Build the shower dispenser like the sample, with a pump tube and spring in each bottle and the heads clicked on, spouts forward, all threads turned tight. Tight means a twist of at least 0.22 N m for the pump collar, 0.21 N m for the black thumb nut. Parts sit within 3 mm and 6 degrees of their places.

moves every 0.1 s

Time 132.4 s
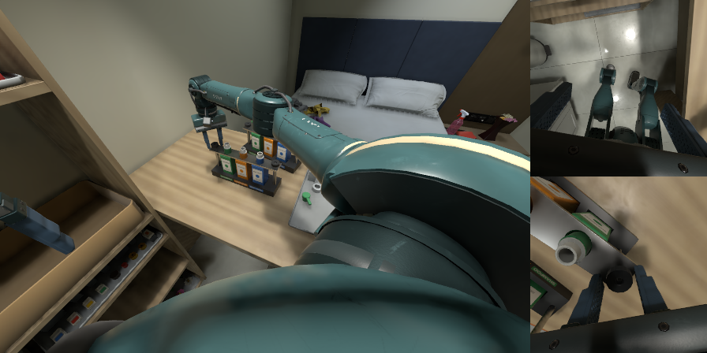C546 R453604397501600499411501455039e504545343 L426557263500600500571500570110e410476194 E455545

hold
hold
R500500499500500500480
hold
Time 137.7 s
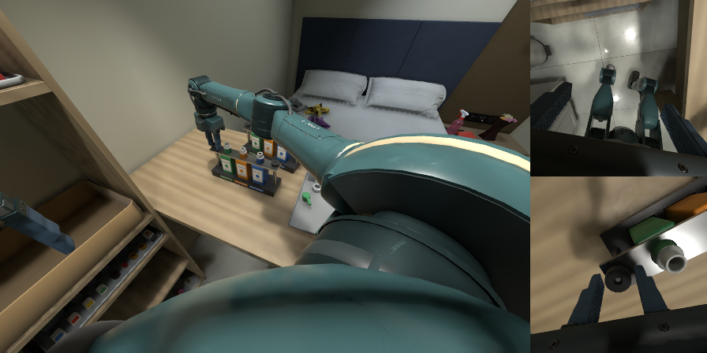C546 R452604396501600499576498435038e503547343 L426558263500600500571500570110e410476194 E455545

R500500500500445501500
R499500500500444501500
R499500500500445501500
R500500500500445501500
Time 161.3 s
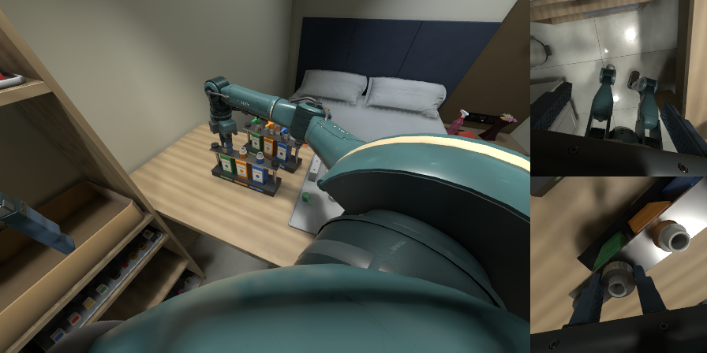C546 R466603390500600499550499413037e527554349 L426558263500600500571500570110e410476194 E455545

R501501500498554498500
R501501500498551498500
R501501499498532499500
hold
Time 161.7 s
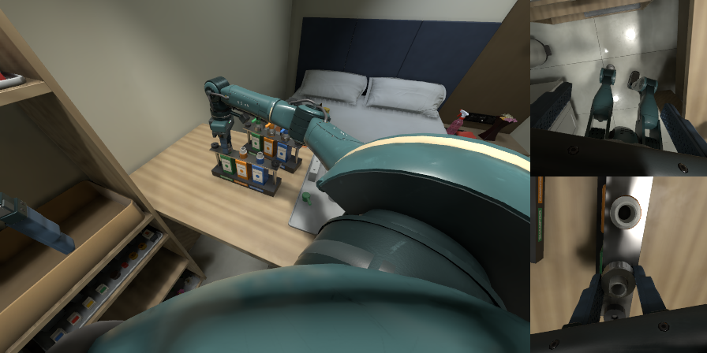C546 R466603390500600499486499401037e527555349 L426558263500600500571500570110e410476194 E455545

hold
R500501499499500499500
hold
hold
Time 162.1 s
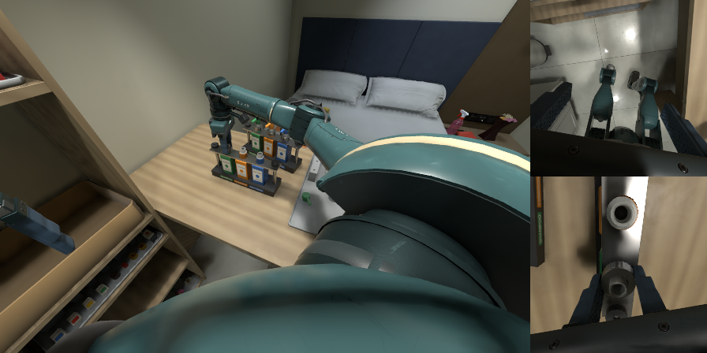C546 R466603390500600499484499401037e527555349 L426558263500600500571500570110e410476194 E455545

R500500499499500500510
hold
R500500500
hold
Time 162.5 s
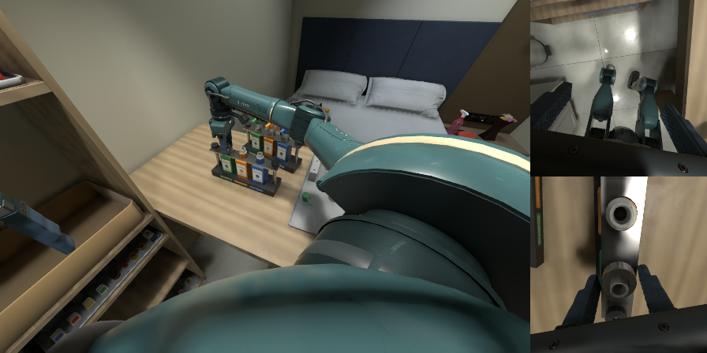C546 R466603390500600499484499401047e527555349 L426558263500600500571500570110e410476194 E455545

R500500500499496500500
R500500500500478501500
R500500500500459501500
R500499500501450501500
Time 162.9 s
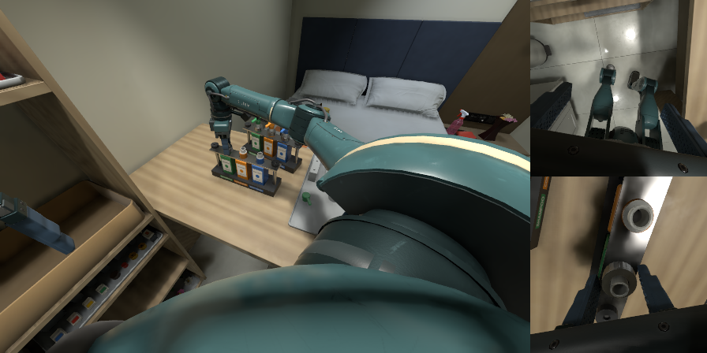C546 R466603390500600498514498401047e527554349 L426558263500600500571500570110e410476194 E455545

R500500500501447502500
R500500500501447502500
R500500500500447501500
R500500500500447501500
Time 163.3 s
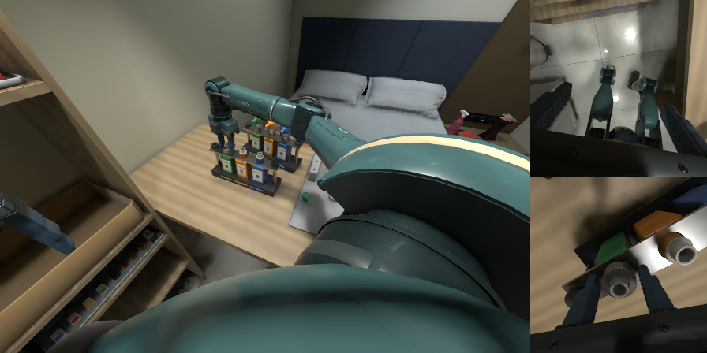C546 R466603390500600498574499432047e527553349 L426558263500600500571500570110e410476194 E455545

R500500500501447502500
R500500500501447502500
R500499500501447502500
R500500500500447501500
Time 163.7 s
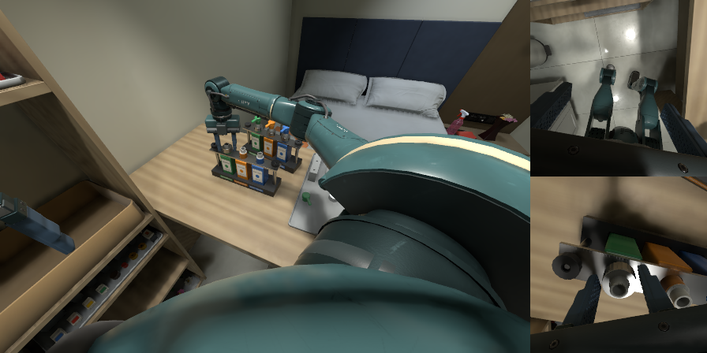C546 R466603390500600498599501513047e527552349 L426558263500600500571500570110e410476194 E455545

R501500500501447501500
R500500500501447502500
R500500500500451502500
R500500500500468501500
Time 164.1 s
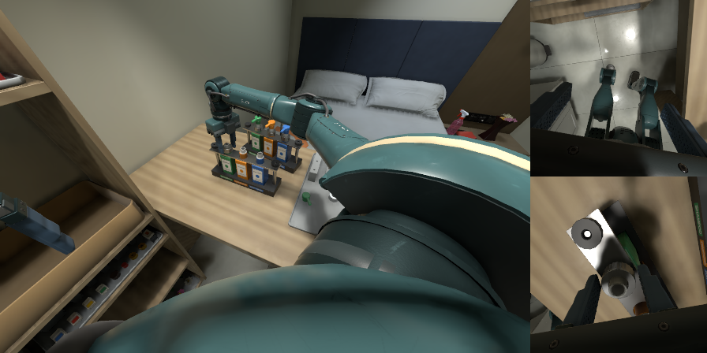C546 R466603390500600497563502577047e527551349 L426558263500600500571500570110e410476194 E455545

hold
R500500500500498500500
hold
hold
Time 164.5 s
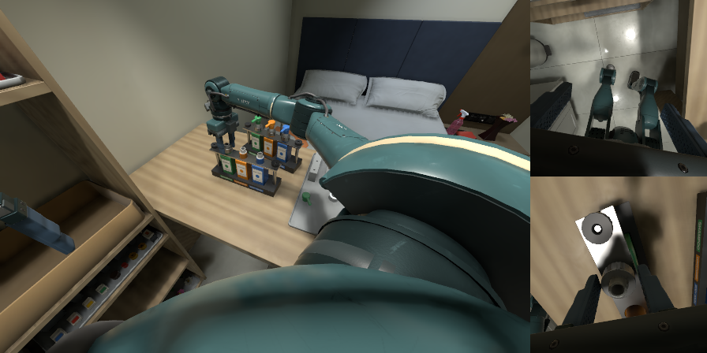C546 R466603390500600497554502584047e527551349 L426558263500600500571500570110e410476194 E455545

R500500500500501500480
hold
R500500500500500500500
hold
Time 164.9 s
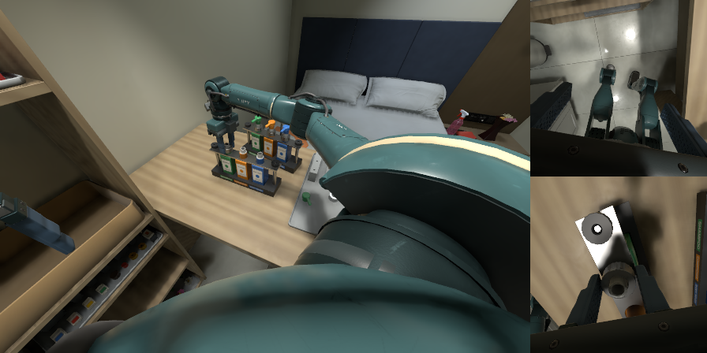C546 R466603390500600497554502584038e527551349 L426558263500600500571500570110e410476194 E455545

hold
hold
R500500500500503500500
R500500501500519499500
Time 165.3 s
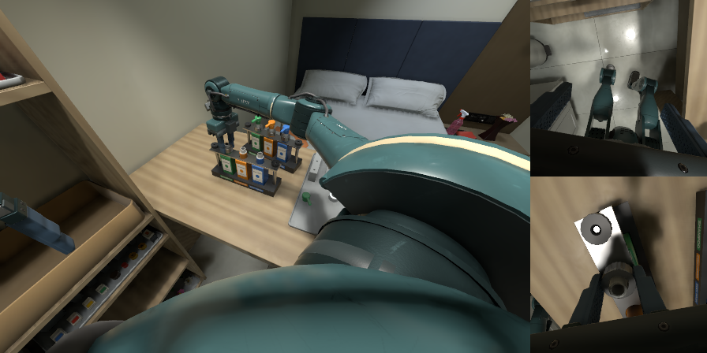C546 R466603390500600497558502581037e527551349 L426558263500600500571500570110e410476194 E455545

R501500501500537499500
R501500500499545498500
R501500500499547498500
R501500500499547498500
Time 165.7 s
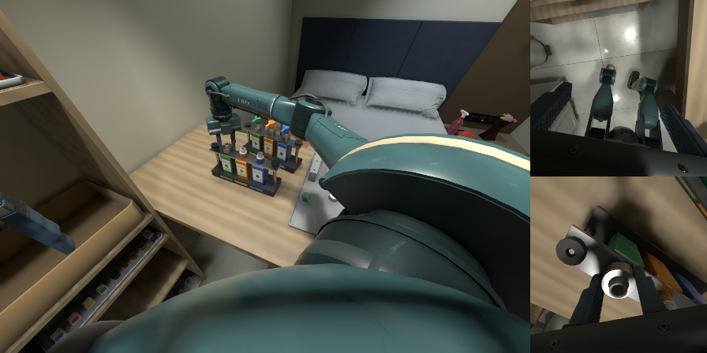C546 R466603390500600497593501537037e527552349 L426558263500600500571500570110e410476194 E455545

R501500500499547498500
R501500500499547498500
R501500500499547497500
R501500500499548497500
